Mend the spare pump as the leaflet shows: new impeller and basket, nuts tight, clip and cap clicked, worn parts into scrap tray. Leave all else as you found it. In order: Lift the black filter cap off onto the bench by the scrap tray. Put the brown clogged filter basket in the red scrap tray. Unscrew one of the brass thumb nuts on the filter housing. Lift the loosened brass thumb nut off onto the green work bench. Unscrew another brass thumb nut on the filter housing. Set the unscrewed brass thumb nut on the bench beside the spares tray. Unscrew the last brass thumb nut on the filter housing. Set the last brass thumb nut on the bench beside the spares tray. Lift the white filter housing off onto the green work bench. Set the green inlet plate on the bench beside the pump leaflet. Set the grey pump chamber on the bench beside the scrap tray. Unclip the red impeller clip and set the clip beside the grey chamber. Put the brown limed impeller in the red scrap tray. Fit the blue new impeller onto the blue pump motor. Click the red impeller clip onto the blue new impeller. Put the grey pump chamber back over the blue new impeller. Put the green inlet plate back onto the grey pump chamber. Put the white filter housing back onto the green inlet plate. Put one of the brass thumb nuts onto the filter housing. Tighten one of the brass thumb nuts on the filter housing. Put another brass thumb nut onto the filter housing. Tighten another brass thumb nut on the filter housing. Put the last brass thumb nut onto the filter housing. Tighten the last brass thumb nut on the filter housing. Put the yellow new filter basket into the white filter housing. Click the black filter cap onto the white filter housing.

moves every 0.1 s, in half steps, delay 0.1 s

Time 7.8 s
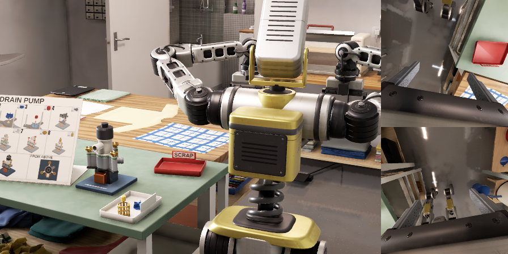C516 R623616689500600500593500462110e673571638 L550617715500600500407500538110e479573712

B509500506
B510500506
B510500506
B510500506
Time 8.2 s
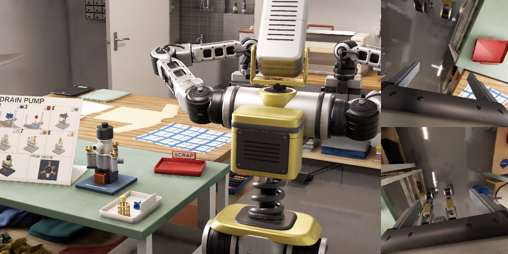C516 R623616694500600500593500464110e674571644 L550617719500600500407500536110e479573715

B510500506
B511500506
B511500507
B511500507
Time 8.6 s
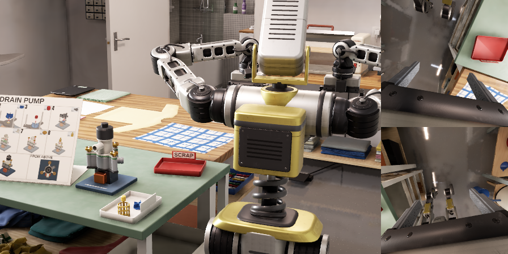C516 R623616700500600500594500466110e675571651 L550617723500600500406500534110e478573717

B510500506
B510500506
B510500506
B510500506
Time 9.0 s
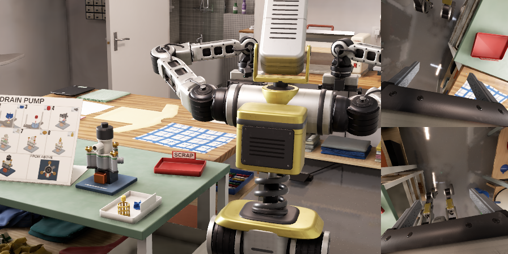C516 R623616706500600500595500468110e676571657 L549617728500600500405500533110e478573720

B509500505
B509500505
B508500505
B507500505
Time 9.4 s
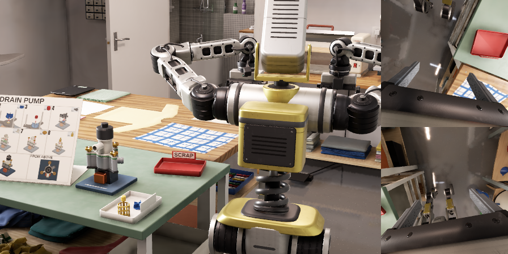C516 R623616711500600500595500469110e677571663 L549617731500600500405500531110e478573723

B506500504
B506500503
B506500503
B505500503
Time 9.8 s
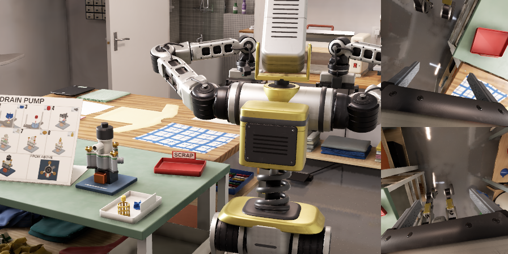C516 R623616714500600500595500470110e678571667 L549617734500600500405500530110e478573724

B503500502
B502500501
hold
hold
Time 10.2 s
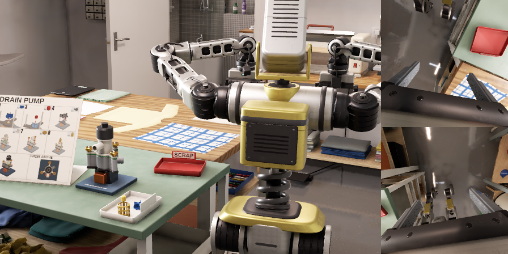C516 R623616715500600500596500471110e678571670 L548617735500600500404500529110e478573725

hold
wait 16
B500500502
B500500510
B500500521
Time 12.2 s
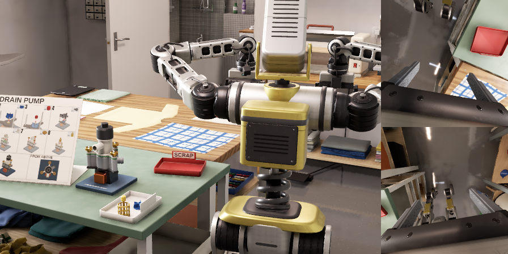C516 R623616716500600500596500471110e678571670 L548617735500600500404500529110e477573725

B500500534
R497500501 B500500545
L498500499 B500500554
B500500561
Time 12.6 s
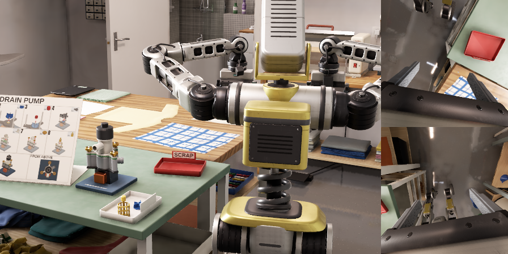C516 R615616721500600500598500480110e674571681 L539617733500600500402500520110e469573717

L498500499 B500500568
B500500573
B500500576
B500500577
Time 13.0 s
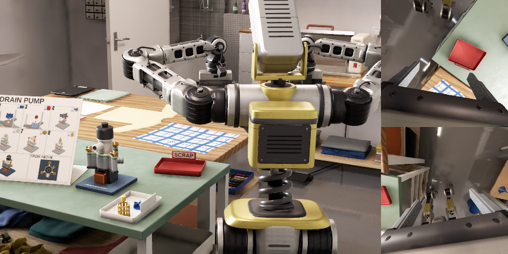C516 R596616730500600500600500501110e662571703 L519617726500600500400500500110e454573696

B500500575
B500500572
R500500500 L500500500 B500500567
B500500561
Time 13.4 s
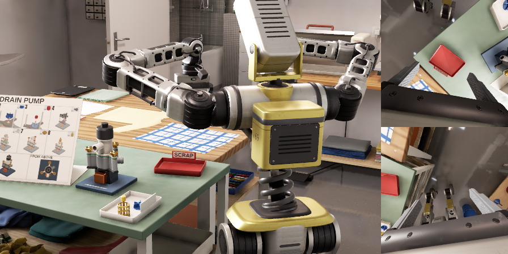C516 R573616735500600500597500523110e644571724 L499617714500600500403500477110e443573670

B500500553
B500500543
B500500532
R502500501 L502500501 B500500520
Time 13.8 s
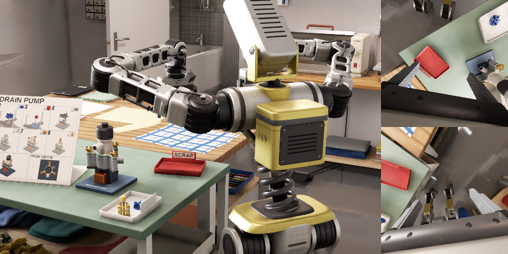C516 R557616736500600500592500539110e628571736 L487617703500600500408500461110e439573650

B500500509
L501500503
R502500501
hold
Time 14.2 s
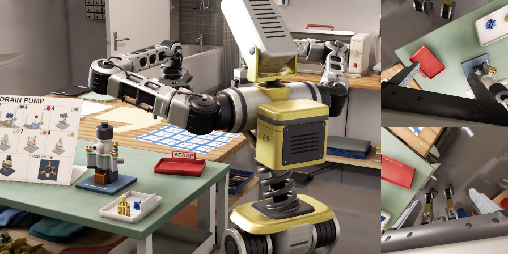C516 R553616736500600500590500543110e624571739 L485617700500600500410500457110e439573645

hold
R526484511 L478496496500498500464
R554468522 L451490491500496500500
R565462525 L427484489500496500500
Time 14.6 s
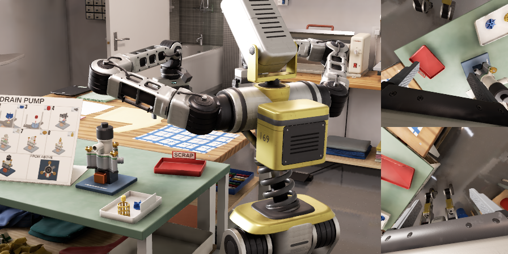C516 R555615737500600500590500543110e627571738 L483617700500600500410500457098e438574644

R565462527 L409480486500496500500
R563462526 L398480485500496500500
R561462526 L396480485499496502500e492506454
R563464526e541494476 L396480485499494502500
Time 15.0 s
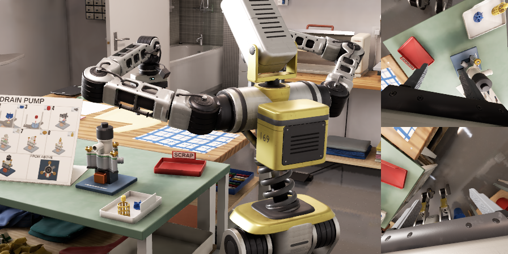C516 R568608742500600500591500543110e638572734 L467613697501600500411501455074e435577633

R565464527e541488471 L398480485
R563462526e536486471 L399480484500496500500
R563462526e532486471 L405482485500494500500
R563464526e530484470 L427500489499494502500
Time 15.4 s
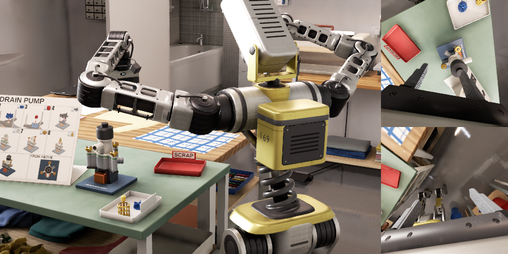C516 R583598748500600500590500543110e647571728 L442609693501600500413501451074e434578626

R563464526e528486471 L452516494
R563462526e522484473 L477514497
R559464525e519478471
R537478516e511480478 L500500500
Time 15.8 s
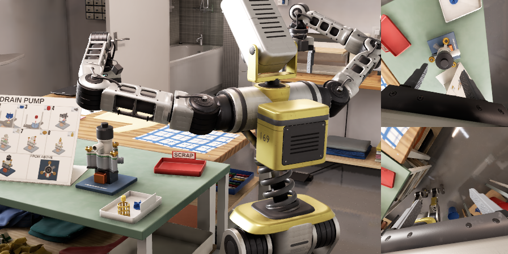C516 R595591753500600500590501543110e653567722 L430610692501600500414500449074e433580624

hold
L499500502500498500500
hold
hold
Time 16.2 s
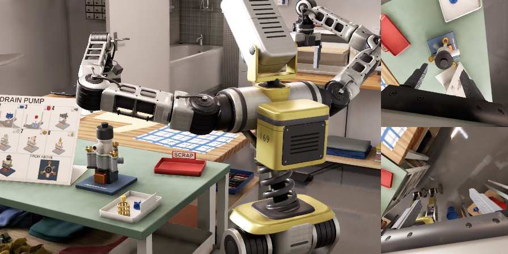C516 R602587756500600500590500543110e655565719 L430610692500600500414500449074e434580624

hold
R500500500
L502516501
L502544501
L502568501
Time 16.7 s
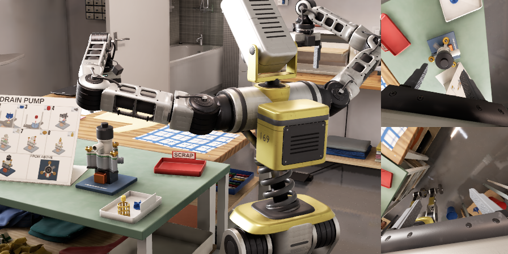C516 R602587756500600500590500543110e654565719 L430611692500600500414500448074e433580624

L500580500
L500574500
L500558500
L500536500
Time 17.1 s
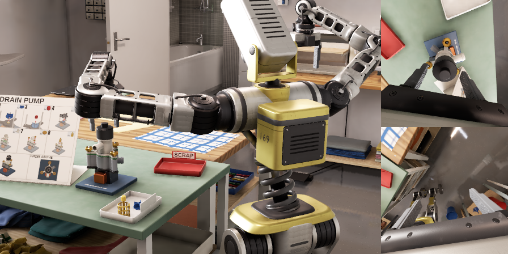C516 R602587756500600500590500543110e654565719 L430627692500600500414500448074e433586621

hold
L500502500
hold
hold
L500500500502500501460
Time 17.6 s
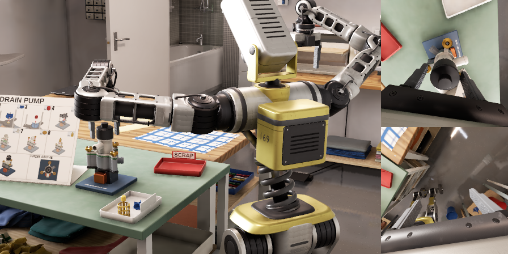C516 R602587756500600500591500543110e654565719 L430632692500600500414500448074e432587621

L500500500500500500460
L500498500500500500460
L500500500500500500490
L500488500500500500490
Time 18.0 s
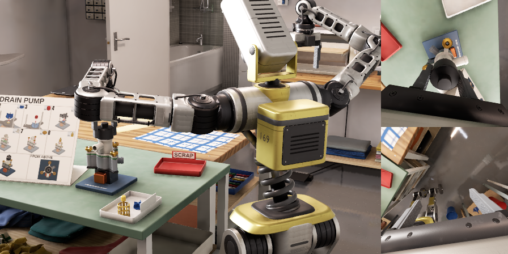C516 R602587756500600500591500543110e654565719 L430631692500600500414500448053e432587620

L500472500500500500490
L500452500
L500440500
L500450500
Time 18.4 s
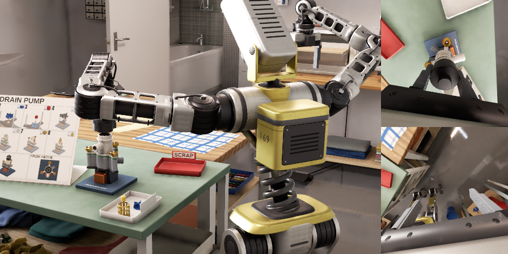C516 R602587756500600500591500543110e654565719 L430624692500600500414500448053e433586621

L500476500
hold
hold
hold
B500500495
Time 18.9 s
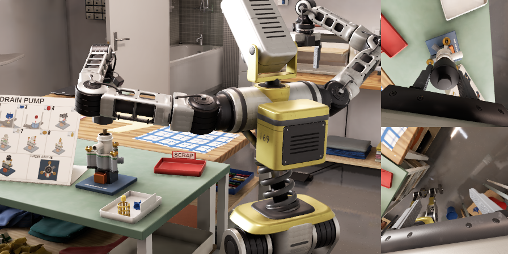C516 R602587756500600500590500543110e654565719 L430619692500600500414500448053e433584622

B500500481
R503500499 L502500501 B500500466
B500500459
B500500466
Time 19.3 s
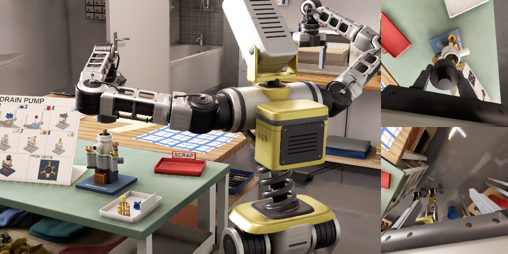C516 R608587754500600500593500538110e659565714 L433619699500600500412500453053e432584629

B500500483
R496500500
hold
hold
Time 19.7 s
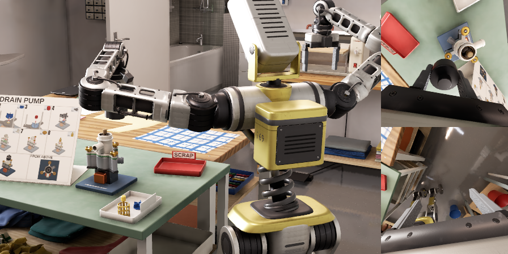C516 R616587750500600500595500532110e664565707 L438619707500600500409500459053e432584638

hold
L508512515
L515526532
L523542549
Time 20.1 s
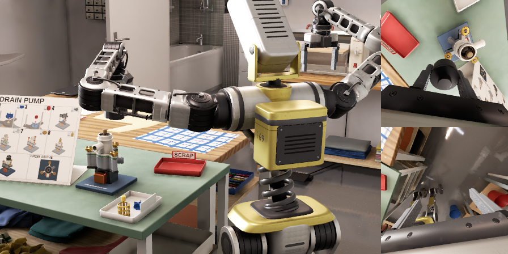C516 R615587750500600500595500532110e664565708 L438620708500600500409500459053e432584638

L526552560
L529560563
L532562567
L534562568
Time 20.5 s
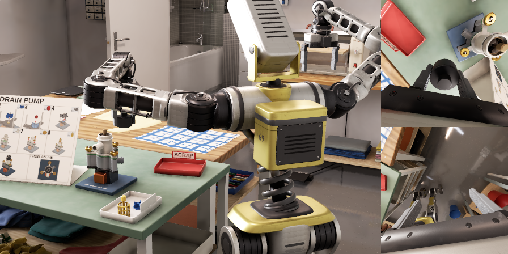C516 R616587751500600500595500532110e664565708 L444631720500600500409500459053e434585649

L533562570
L531564569
L532564567
L532562567
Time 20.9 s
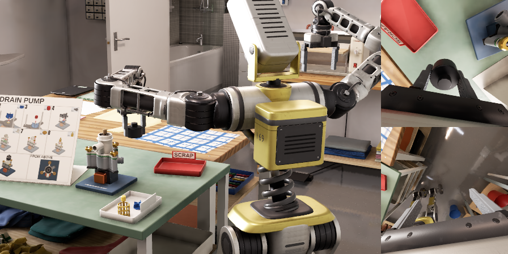C516 R616587751500600500595500532110e664565708 L451645735500600500409500459053e440590664

L531562569
L531562569
L532562567
L528560556
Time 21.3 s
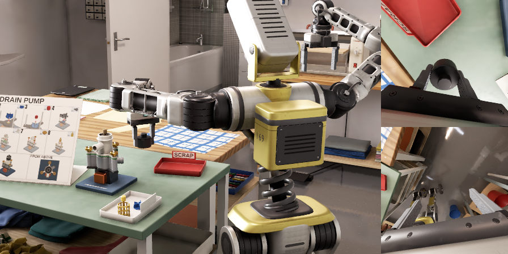C516 R616587751500600500595500532110e664565708 L458659750500600500409500459053e450596679

L521556544
L510544525
L503532508
L497516501
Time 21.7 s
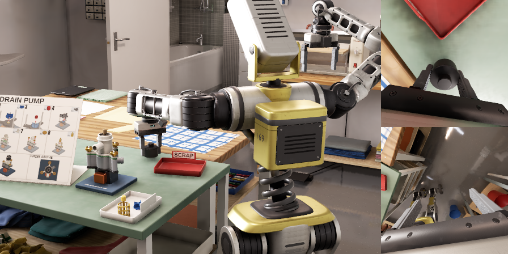C516 R616587751500600500595500532110e664565708 L463671759500600500409500459053e461603688

hold
hold
hold
L500500500500500500516
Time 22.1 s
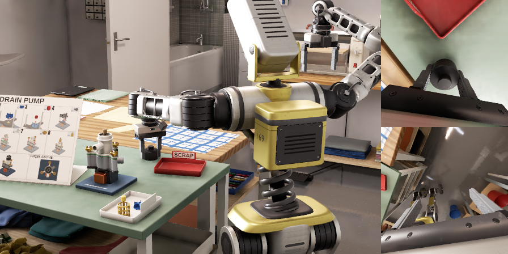C516 R616587751500600500595500532110e664565708 L463673760500600500409500459053e461604688

hold
hold
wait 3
L500476500
L500450500
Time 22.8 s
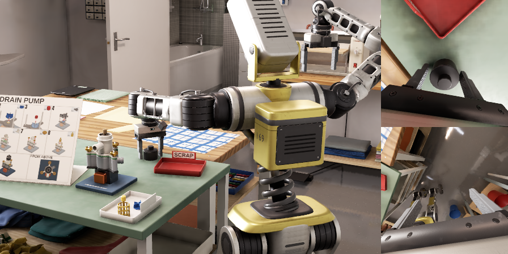C516 R616587751500600500595500532110e664565708 L463673760500600500409500459069e461604689

L500430500
L500420500
L500414500
L500414500
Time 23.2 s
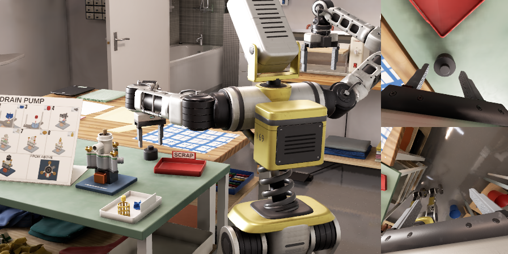C516 R616587751500600500595500532110e664565708 L463659760500600501409500459069e459597688

L500414500
L500414500
L500414500
L500414500
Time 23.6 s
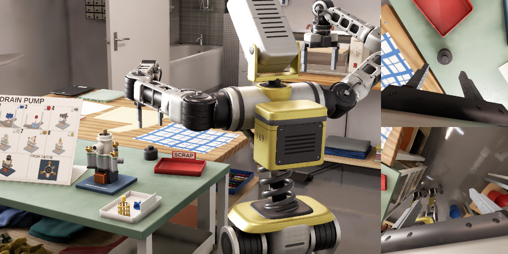C516 R616587751500600500595500532110e664565708 L463640760500600501409500459069e459589687

L503416499
L503426499
L500456500
hold
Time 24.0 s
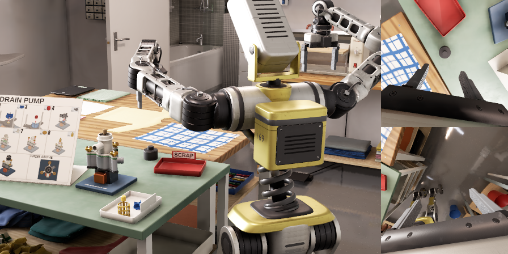C516 R616587751500600500595500532110e664565708 L463622759500600500409500459069e462580688

hold
hold
L500500500
hold
B500500504
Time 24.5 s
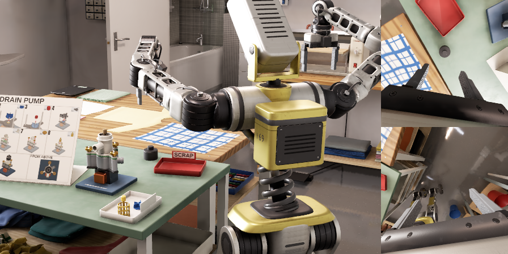C516 R616587751500600500595500532110e664565708 L463620759500600500409500459069e463579688

B500500515
B500500531
R496500500 L496500498 B500500546
L495502497 B500500558
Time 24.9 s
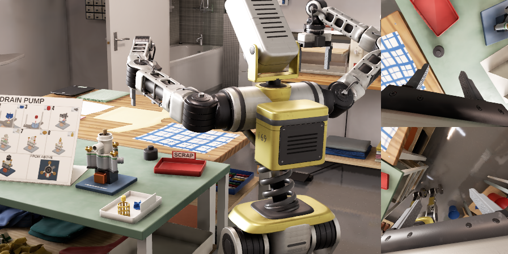C516 R608587754500600500593500538110e660565712 L455620753500600500412500453069e461579684

B500500565
B500500568
B500500567
B500500562
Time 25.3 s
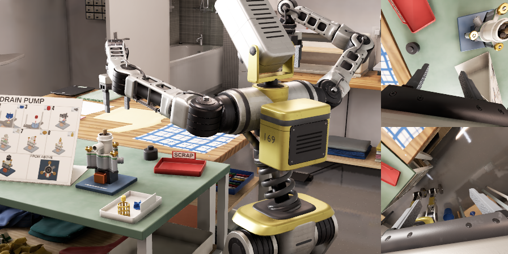C516 R583587760500600500583500555110e643565730 L433620729500600500423500436069e453579663

B500500552
B500500539
R502500501 L502498501 B500500523
B500500508
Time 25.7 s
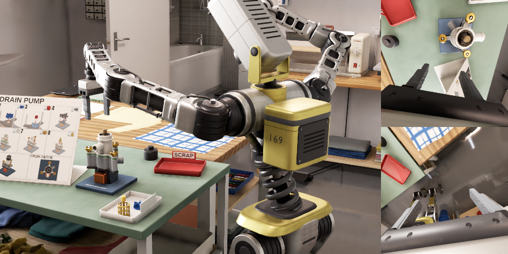C516 R565587762500600500574500567110e627565742 L421620709500600500433500426069e450579645

R504500502 L503498504
L503500504
hold
hold
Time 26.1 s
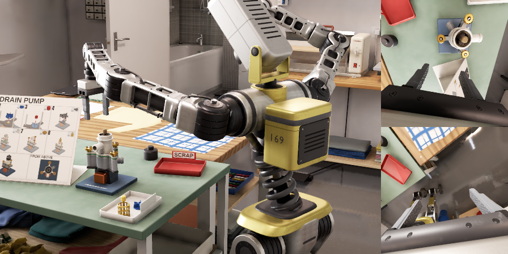C516 R565587762500600500574500567110e626565743 L421620709500600500433500425069e450579644

L510498480500500500467
L522494460
L531492437
L535494428
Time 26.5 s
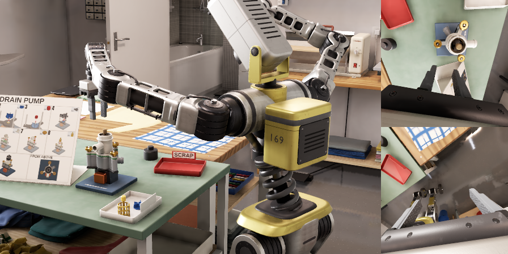C516 R564587762500600500574500567110e626565743 L424620703499600500433500425036e446579638

L529506441
L521516461
L511514481
hold
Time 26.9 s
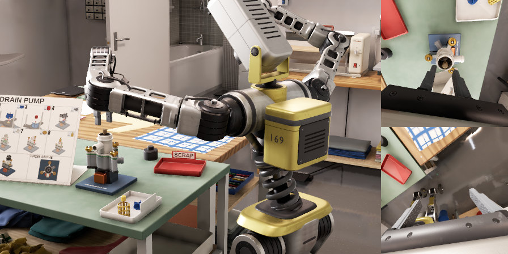C516 R564587762500600500574500567110e626565743 L430621692499600501433500425036e441580622

hold
hold
hold
L500520500
L500538500
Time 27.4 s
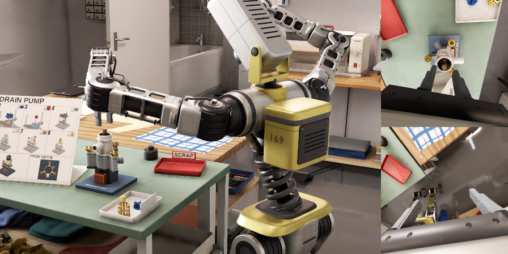C516 R564587762500600500574500567110e626565743 L430622692500600500433500425036e441581621

L500540500
L500528500
L500516500
hold
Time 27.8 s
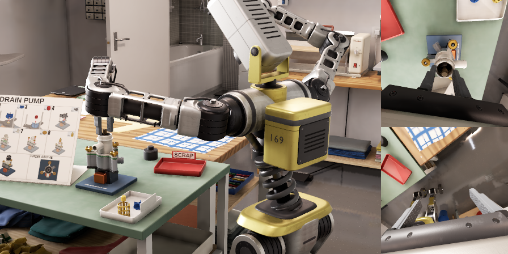C516 R564587762500600500574500567110e626565743 L430629692500600500433500425036e440584621

hold
hold
L500500500498500499464
hold
L502500501500500500500
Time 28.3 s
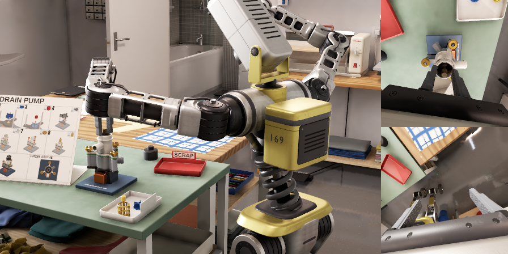C516 R564587762500600500574500567110e626565743 L430630692500600500433500425018e440584621

hold
L500486500
L500464500
L499442502
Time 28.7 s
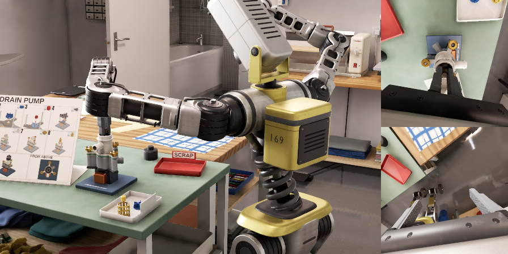C516 R564587762500600500574500567110e626565743 L430629692500600500433500425012e440584621

L500428500
L512430508
L530444521
L551474536
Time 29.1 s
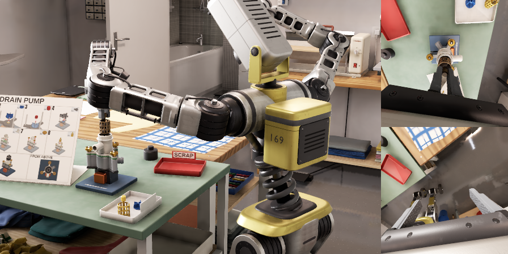C516 R564587762500600500574500567110e626565743 L431614692500600500433500425012e442578623

L567514549
L574546554e512508544
L570560552
L567564549
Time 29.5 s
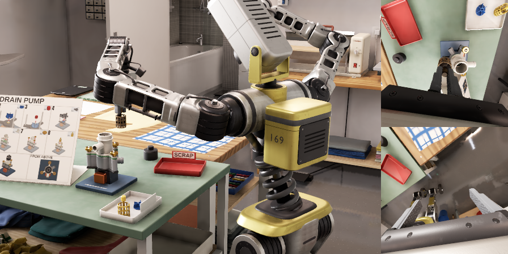C516 R564587762500600500574500567110e626565743 L444616702500600499433499425012e445577632

L566568548
L566568548
L566568548
L564568547
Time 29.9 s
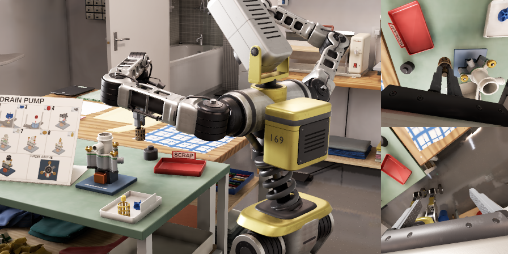C516 R564587762500600500574500567110e626565743 L459630713500600499433500425012e448583642

L564568547
L565568545
L563566544
L553558537
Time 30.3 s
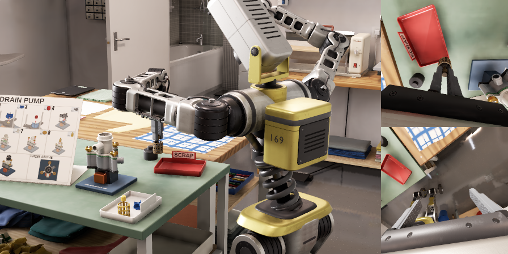C516 R564587762500600500574500567110e626565743 L473645723500600499433500425012e455590654

L540550528
L522534518
L508514506
hold
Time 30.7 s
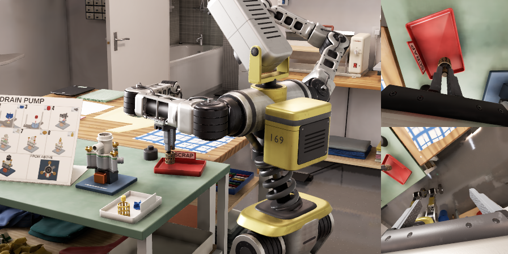C516 R564587762500600500574500567110e626565743 L482656730500600500433500425012e461595661

hold
hold
L504516500
L507532499
